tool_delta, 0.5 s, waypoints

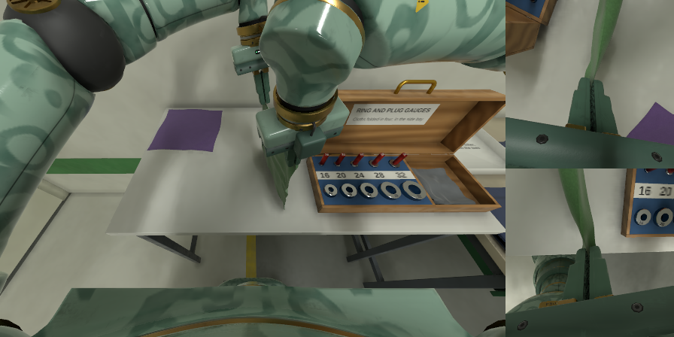R 76 250 202, 12 98 15, 96 -16 24, 3. L 30 250 403, 19 97 -17, -96 15 -23, 2. Base. Head 0 54. Camera 478, 0 81 58, 100 0 0

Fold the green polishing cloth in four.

R498469517498501500501 L496531517501502501501 B500501500 E500500
